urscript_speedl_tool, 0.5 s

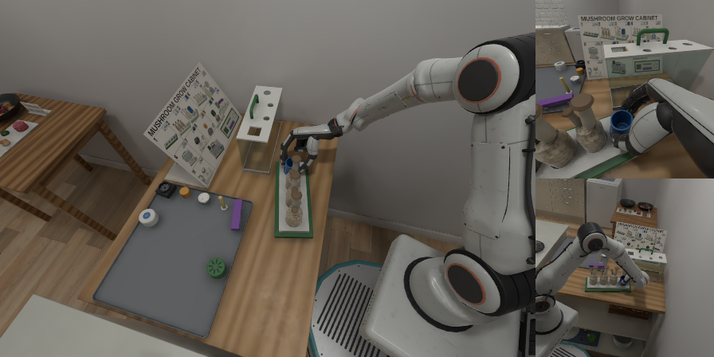R 69 725 563, -37 83 -43, -76 0 65, 47, tips 22 30 176, 34 98 178, 9 99 178, -15 61 79, -31 59 72. Base. Camera 791, -3 82 57, 100 4 0

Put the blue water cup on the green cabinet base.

speedl(in_tool([0.000, 0.000, 0.000, 0.00, 0.00, 0.00]), a=5)
rq_move(136)
set_thumb([-0.001, -0.049, 0.004])
set_index([0.002, 0.037, 0.002])
set_middle([0.000, 0.036, 0.004])
set_ring([0.000, -0.002, 0.005])
set_little([-0.002, 0.000, 0.004])
set_base([0.000, 0.000, 0.000])
